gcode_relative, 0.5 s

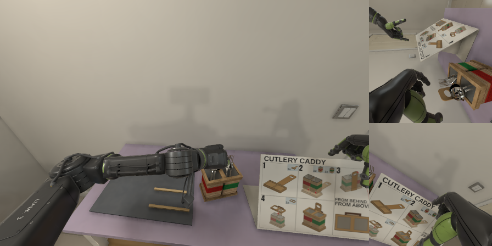R 387 -473 329, 0 0 -100, 98 -17 0, 68, tips 15 -10 124, 15 102 125, 6 43 74, -10 41 66, -21 40 59. L 472 -101 259, 78 -9 -62, 6 100 -7, 46, tips 15 -5 123, 15 -89 124, 6 -43 74, -10 -40 66, -22 -39 59. Camera 113 0 631, 86 3 -51, 3 -100 0

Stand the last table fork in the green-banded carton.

T1 G91 G1 X-0.1 Y-0.3 Z-0.1 A0.0 B0.0 C0.0 S68.4
T2 G91 G1 X-10.7 Y20.6 Z13.3 A-0.6 B2.8 C0.0 S47.0
T2 M100 (thumb) 0.1 0.9 0.1
